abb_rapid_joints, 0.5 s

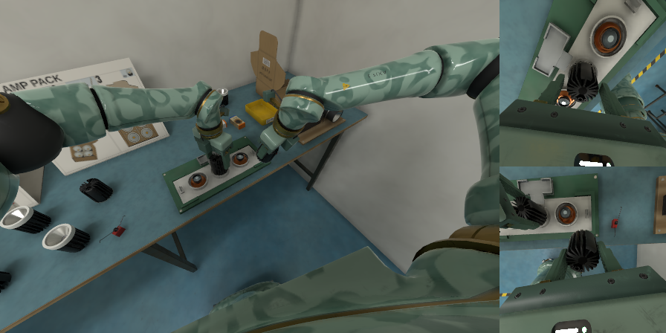R joints 116 53 -113 127 -130 77 32, 477 -195 134, 35 11 -93, 41 -91 5, 54. L joints 107 -4 -115 64 -96 83 -14, 537 -44 74, 0 0 -100, -81 -58 0, 66. Torso joints 272. Base. Camera 165 -25 499, 58 -20 -79, -33 -94 0
T_ROB_R: MoveAbsJ [115.9,52.9,-112.8,127.1,-129.8,76.6,32.2], vmax, fine, tool0;
T_ROB_R: g_MoveTo 53.8;
T_ROB_L: MoveAbsJ [106.8,-4.4,-115.3,64.5,-95.8,82.9,-14.1], vmax, fine, tool0;
T_ROB_L: g_MoveTo 66.0;
Set_torso [271.8];
Set_base [0.0,0.0,0.0];

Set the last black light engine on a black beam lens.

T_ROB_R: MoveAbsJ [113.8,37.2,-112.3,106.5,-114.6,79.4,11.4], vmax, fine, tool0;
T_ROB_R: g_MoveTo 40.6;
T_ROB_L: MoveAbsJ [114.3,6.2,-114.2,75.3,-94.8,86.0,-7.6], vmax, fine, tool0;
T_ROB_L: g_MoveTo 80.0;
